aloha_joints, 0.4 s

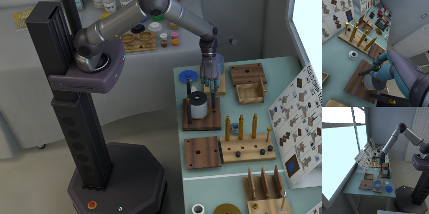R joints 1 55 31 93 112 -71 -35, 542 64 175, 0 0 -100, 18 -98 0, 11, tips 15 34 125, 23 58 126, 7 61 125, -10 42 58, -22 41 52. Torso joints 784. Base. Camera 726 -1293 1490, -21 66 -72, 97 20 -10
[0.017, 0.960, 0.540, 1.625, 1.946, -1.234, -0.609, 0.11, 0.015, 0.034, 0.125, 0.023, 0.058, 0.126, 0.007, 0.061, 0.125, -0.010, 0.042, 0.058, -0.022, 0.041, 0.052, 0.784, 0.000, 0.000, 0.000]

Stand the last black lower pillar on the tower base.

[0.019, 0.962, 0.539, 1.623, 1.944, -1.231, -0.611, 0.00, 0.015, 0.042, 0.123, 0.023, 0.054, 0.125, 0.006, 0.057, 0.124, -0.010, 0.042, 0.057, -0.021, 0.041, 0.053, 0.784, 0.000, 0.000, 0.000]
